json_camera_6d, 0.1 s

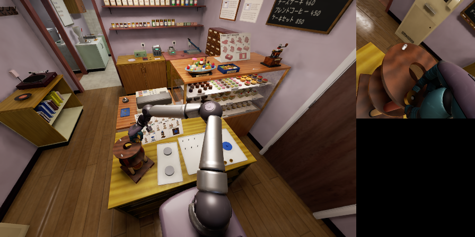R -267 146 787, 0 72 70, -92 27 -28, 13, tips 15 27 125, 15 67 126, 7 43 74, -10 40 66, -21 39 60. Base. Camera 979, 0 -72 -70
{"arm": {"position": [-0.267, 0.146, 0.787], "rotation": [0.387, 0.644, -0.660, -0.922, 0.269, -0.279], "gripper": 0.013, "thumb": [0.015, 0.027, 0.125], "index": [0.015, 0.067, 0.126], "middle": [0.007, 0.043, 0.074], "ring": [-0.010, 0.040, 0.066], "little": [-0.021, 0.039, 0.060]}, "base": [0.000, 0.000, 0.000]}

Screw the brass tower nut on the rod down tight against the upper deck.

{"arm": {"position": [-0.267, 0.148, 0.787], "rotation": [-0.047, 0.695, -0.717, -0.999, -0.028, 0.039], "gripper": 0.000, "thumb": [0.016, 0.039, 0.122], "index": [0.017, 0.055, 0.123], "middle": [0.007, 0.043, 0.071], "ring": [-0.010, 0.040, 0.063], "little": [-0.020, 0.039, 0.057]}, "base": [0.000, 0.000, 0.000]}
